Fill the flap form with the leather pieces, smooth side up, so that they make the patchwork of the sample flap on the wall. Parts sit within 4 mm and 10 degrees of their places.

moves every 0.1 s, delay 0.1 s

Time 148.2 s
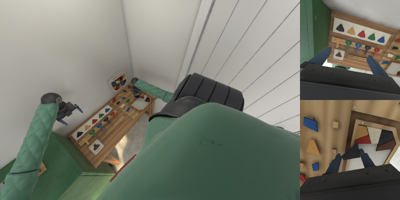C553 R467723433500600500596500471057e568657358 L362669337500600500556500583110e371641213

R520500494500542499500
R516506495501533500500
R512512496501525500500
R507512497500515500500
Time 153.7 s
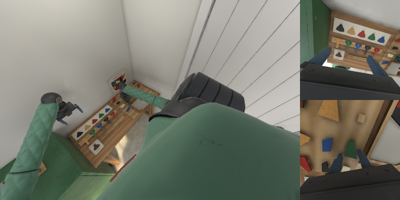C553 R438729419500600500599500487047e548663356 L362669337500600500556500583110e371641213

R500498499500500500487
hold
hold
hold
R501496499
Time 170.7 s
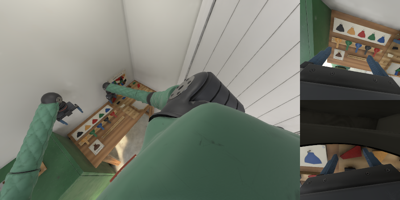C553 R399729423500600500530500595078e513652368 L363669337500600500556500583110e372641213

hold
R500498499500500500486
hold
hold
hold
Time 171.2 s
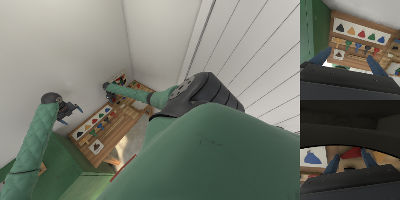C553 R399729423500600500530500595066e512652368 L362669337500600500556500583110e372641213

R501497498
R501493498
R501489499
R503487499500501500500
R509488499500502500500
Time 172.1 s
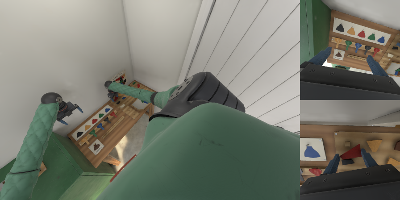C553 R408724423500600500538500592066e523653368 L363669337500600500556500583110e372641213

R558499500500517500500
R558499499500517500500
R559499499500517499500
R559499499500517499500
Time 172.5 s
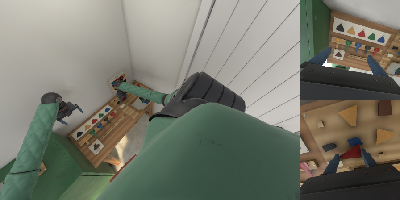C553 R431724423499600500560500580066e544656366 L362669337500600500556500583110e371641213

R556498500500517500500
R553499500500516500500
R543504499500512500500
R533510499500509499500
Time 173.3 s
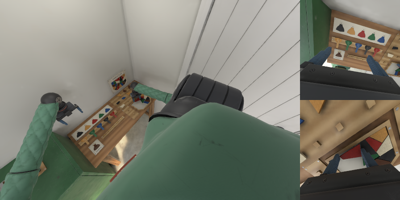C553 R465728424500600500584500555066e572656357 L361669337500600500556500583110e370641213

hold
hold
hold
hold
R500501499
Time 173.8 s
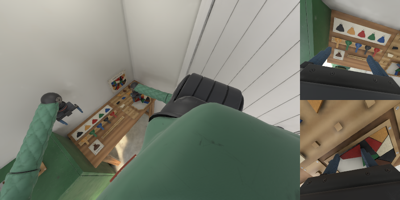C553 R465729424500600500584500555066e572656357 L362669337500600500556500583110e371641213

R501503499
R501502500
R501499501
R500498501
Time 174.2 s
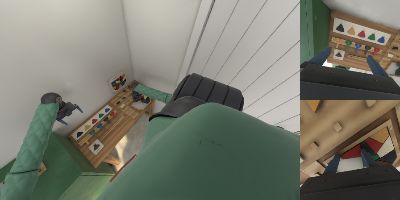C553 R465730424500600500584500555066e572656357 L362669337500600500556500583110e371641213

hold
hold
hold
R500498499501500500504
hold
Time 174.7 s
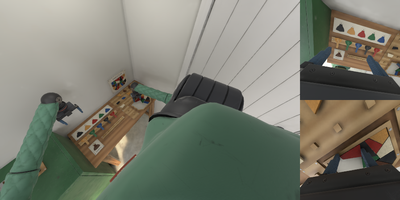C553 R465730425500600500584500555066e572656357 L362669337500600500556500583110e371641213

hold
hold
R501495498
R501489498
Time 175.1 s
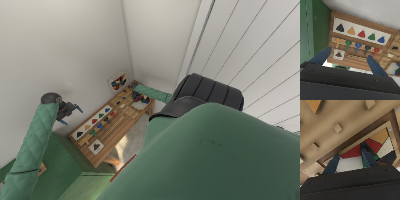C553 R465730424500600500584500555070e572656357 L362669337500600500556500583110e371641213

R501488499
hold
hold
hold
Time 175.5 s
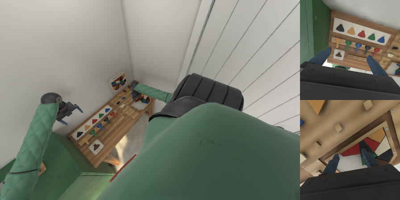C553 R465727424500600500584500555070e573656358 L362669337500600500556500583110e371641213

R498496498500503500469
R494493496500506500500
R485492491500514500500
R476493486500522500500
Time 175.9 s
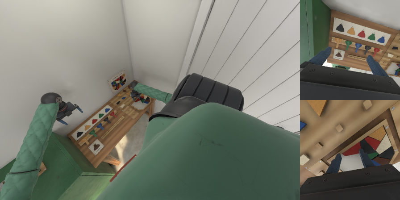C553 R463726424500600500587500549045e571656357 L362669337500600500556500583110e371641213

R468495481500530500500
R462497479500536500500
R460498478500538500500
R460498478500538500500
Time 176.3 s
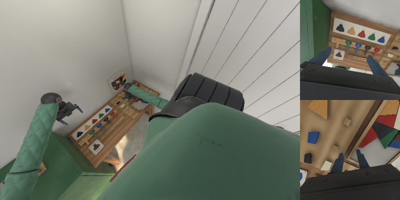C553 R449724416500600500600500504039e558666348 L362669337500600500556500583110e371641213

R461498478500537500500e448518475
R464499480501535499500
R470499484501529500500
R478499487500522500500
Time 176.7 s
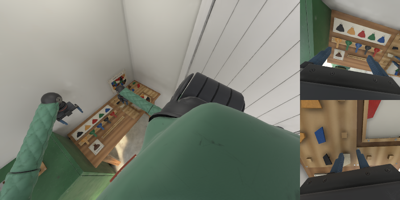C552 R433725408500600500588500452039e539674336 L362669337500600500556500583110e371641214

R487499492500513500500
R494499495501506500500
hold
hold
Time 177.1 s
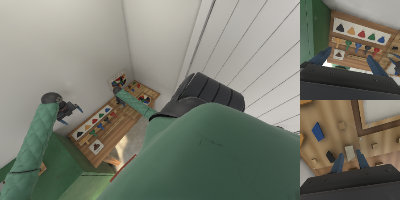C552 R429725405500600500578500438039e531677330 L362669337500600500556500583110e372641214

R500498499500500500500
R500499499
hold
R501504499
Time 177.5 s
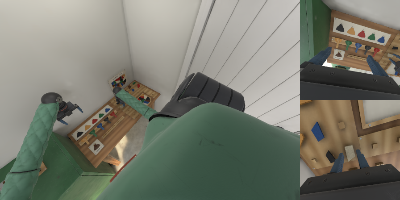C552 R428725405500600500578500438039e530677330 L362669337500600500556500583110e371641214

R501509499
R500509499
R500504499
R500500499
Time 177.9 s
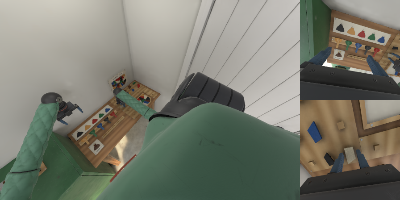C552 R428729405500600500578500438039e530677329 L362669337500600500556500583110e371641214

hold
hold
R501498499500500500486
hold
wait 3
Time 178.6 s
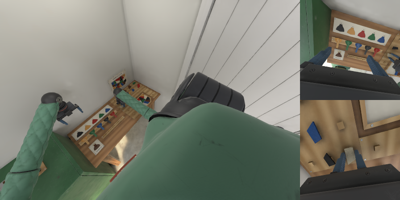C552 R428729405500600500578500438027e530677329 L362669337500600500556500583110e371641214

R500494499
R501489499
R504487500500501500500
R509488502500502500500
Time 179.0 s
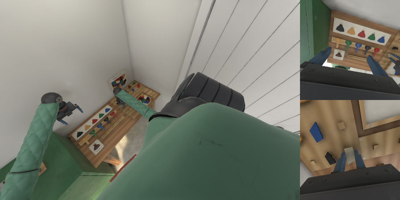C552 R429726405500600500578500438027e530677330 L362669337500600500556500583110e371641214

R522492506500505500500
R536495510500507500500
R550498515500510500500e527500500
R557498518500512500500e530499499
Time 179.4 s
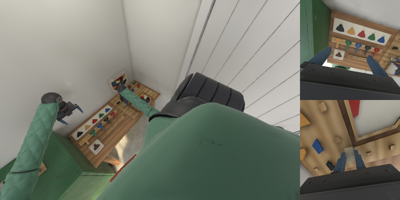C552 R440724409500600500573500432027e536677329 L362669337500600500556500583110e372641214

R560499519500513500500e529498497
R555499516500512500500e524498497
R544504513501509499500
R532509510501507499500
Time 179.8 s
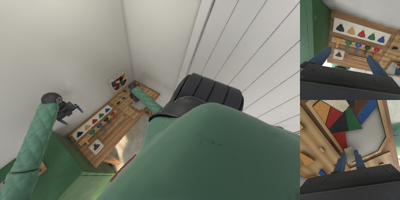C552 R464724417500600499559500419027e550677326 L362669337500600500556500583110e371641214

R521510506
R510507502500502500500
R504503500
hold
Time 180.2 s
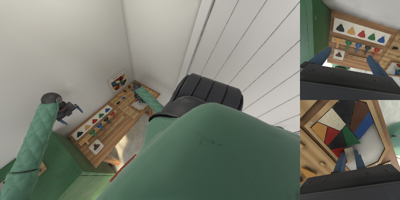C552 R472729420500600500555500416027e555677324 L362669337500600500556500583110e371641214

hold
R501498499
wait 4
R500500499
R500502499
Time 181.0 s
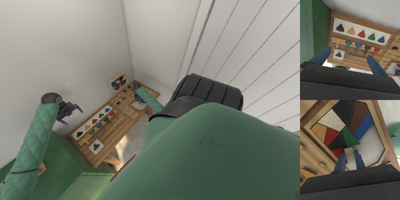C552 R472729420500600500555500416027e555677324 L362669337500600500556500583110e371641214

R500502500
R500500501
hold
hold
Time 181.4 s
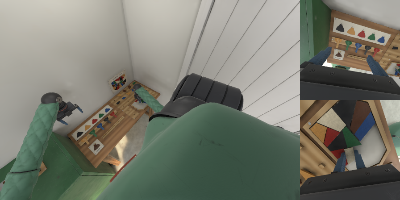C552 R472730421500600500555500416027e555677325 L362669337500600500556500583110e371641214

hold
R501498499500500500504
hold
R500498499
hold
R500495499
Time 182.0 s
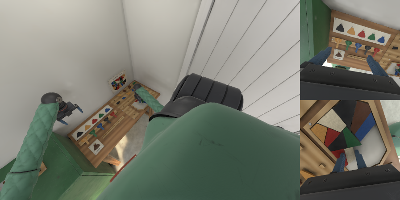C552 R472730421500600500555500416031e555677325 L362669337500600500556500583110e371641214

R500489498
R500488499
R501493499
hold
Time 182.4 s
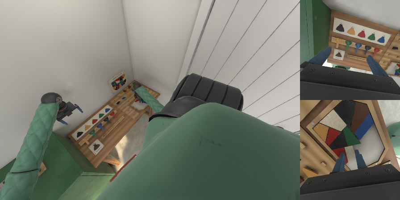C552 R472727421500600500555500416031e555677325 L362669337500600500556500583110e371641214

hold
hold
R500495499
R499491499
R497490501501499500500
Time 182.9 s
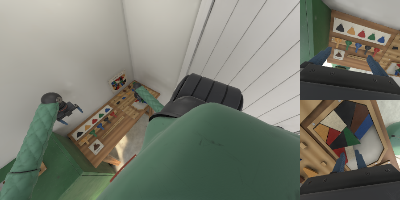C552 R472727421500600499555499416031e555677325 L362669337500600500556500583110e371641214

R493491504501496500526
R482493513500490500500
R470495522500485500500
R460498530500479500500e470484547
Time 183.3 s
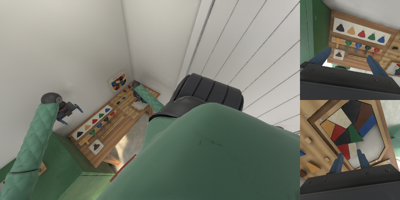C552 R468724424500600500561500421054e552675330 L362669337500600500556500583110e371641214

R453498536500475500500e463479553
R452497537500475500500
R456497533500476501500
R463498528500480501500
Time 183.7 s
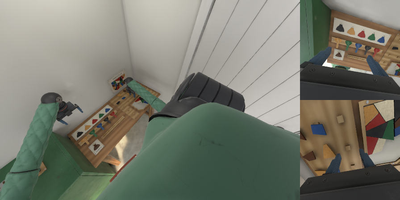C553 R449724438501600500584499445057e539668348 L362669337500600500556500583110e371641213

R473500520501485501500
R484500511501491501500
R493500505500496501500
R497500501500498500500
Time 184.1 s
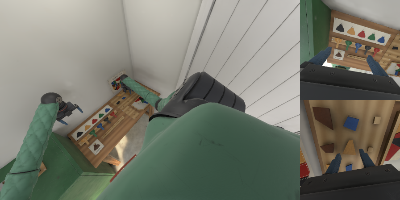C553 R437724447500600500594500466057e528661358 L362669337500600500556500583110e372641213

hold
hold
hold
R500504498
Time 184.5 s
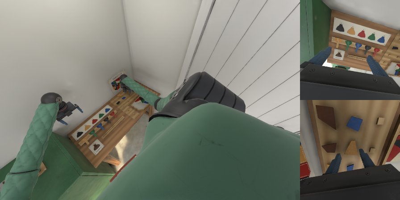C553 R436725448500600500595500468057e527661359 L362669337500600500556500583110e371641213

R500510498
R501509498
R501503499
hold
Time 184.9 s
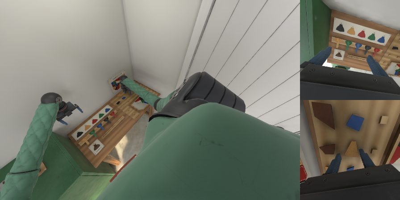C553 R436728448500600500595500468057e526661359 L362669337500600500556500583110e371641213

hold
hold
R501498499500500500494
R501498499500500500486
hold
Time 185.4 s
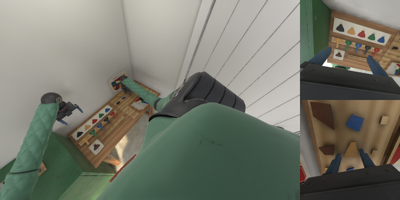C553 R436729448500600500595500468055e526661359 L362669337500600500556500583110e371641213

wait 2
R501497499
R501492499
R501487498
R503485496501498500500
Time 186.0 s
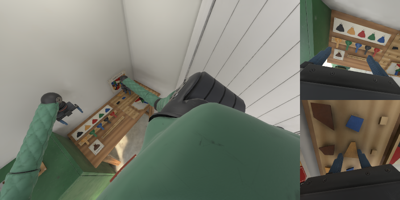C553 R436728448500600500595500468045e527661359 L362669337500600500556500583110e371641213

R507485494501494500500
R517489487500485500500
R528494478499476500500
R538498471500468500500
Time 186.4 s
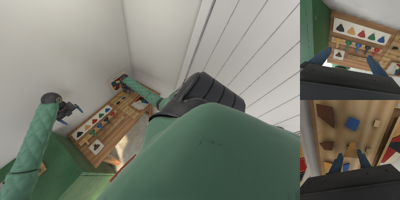C553 R440723446500600501598500479045e534662359 L362669337500600500556500583110e372641213

R544498467500462501500e560492501
R547499464499460500500e563487503
R548499464499459500500
R547499463499458500500
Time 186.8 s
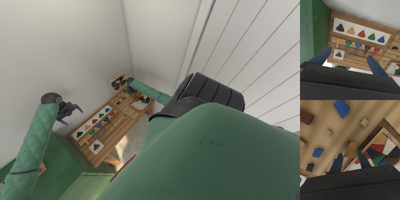C553 R457723433500600501595500530045e560659358 L362669337500600500556500583110e371641213

R546498465500459500500
R546499466500461500500
R542500468499464500500
R536506473499469500500
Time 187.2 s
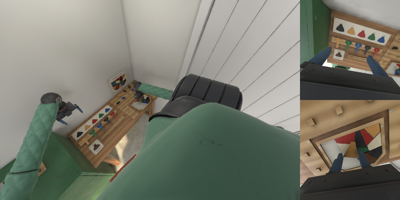C553 R476723418500600501561500579045e588648359 L361669337500600500556500583110e370641213

R526512480499477500500
R516513487500486499500
R508509493500494500500
R503504497500498500500
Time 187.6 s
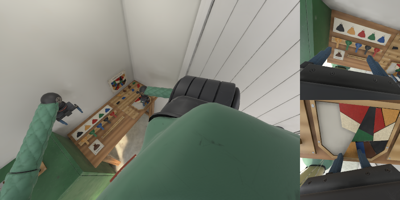C552 R488727409500600500529500596045e600638360 L361669337500600500556500583110e370641214

hold
hold
hold
hold
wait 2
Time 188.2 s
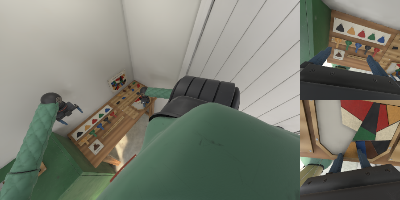C553 R489729409500600500527500596045e601638360 L361669337500600500556500583110e370641213

R500501499
R500503499
R502501500
R503499500
hold
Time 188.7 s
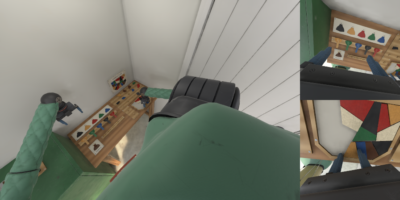C553 R489730409500600500527500596045e601639360 L361669337500600500556500583110e370641213

hold
hold
R501498499500500500504
hold
hold
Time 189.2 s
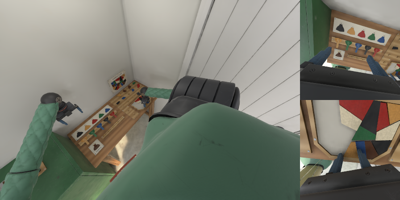C553 R490730409500600500528500596045e601638360 L361669337500600500556500583110e370641213

hold
R500495499
R500490499
R500489499
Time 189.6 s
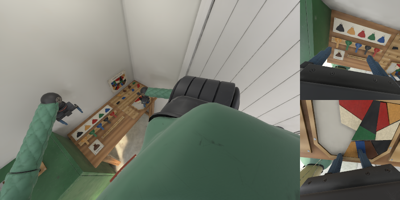C553 R490729409500600500528500596049e601638360 L361669337500600500556500583110e370641213

R500493498
hold
hold
R501498499
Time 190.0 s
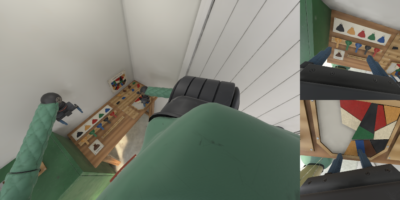C553 R490727409500600500528500596049e602637360 L361669337500600500556500583110e370641213

hold
hold
R501498499
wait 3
R500494499
R500490499
R498488502500501500500
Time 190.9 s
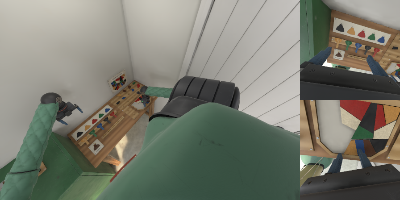C553 R490726409500600500528500596049e602637361 L361669337500600500556500583110e370641213

R495489506500503500503
R487492517500506500500
R478496528500510500500
R469497538500515500500
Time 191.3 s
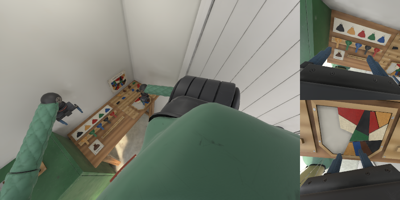C552 R487722413500600500532500595052e599637363 L361669337500600500556500583110e370641214

R464498545501517500500
R461497549501518500500
R462497549501518500500
R462497549501519500500
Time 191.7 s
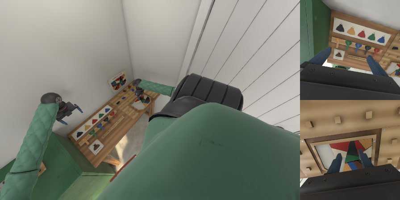C553 R472723432500600499554500584052e579645367 L361669337500600500556500583110e370641213

R462497549501519500500
R462497549501518500500
R462497548501518500500
R463497547501518500500
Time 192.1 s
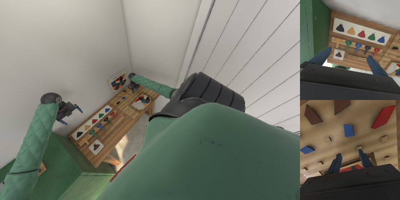C553 R456722453500600499575500567052e553648373 L362669337500600500556500583110e371641213

R467498543501516500500
R473501535501513500500
R480503525502510500500
R489504515502506500500
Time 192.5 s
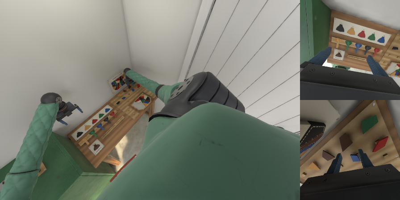C553 R441723472500600499588501547052e526643379 L362669336500600500556500583110e371641212

R495502507501503500500
R500500502
hold
hold
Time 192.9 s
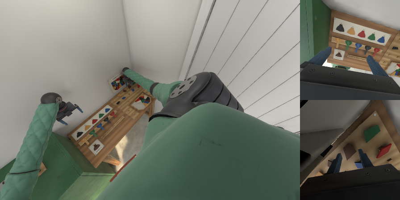C553 R438725477500600500591500541052e518641381 L362669336500600500556500583110e372641212

hold
R501505498
R501510498
R501508498
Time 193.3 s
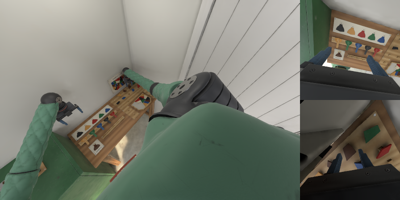C553 R438726477500600500591500542052e517641381 L362669336500600500556500583110e371641213

R500502499
R500500498
hold
R501497498
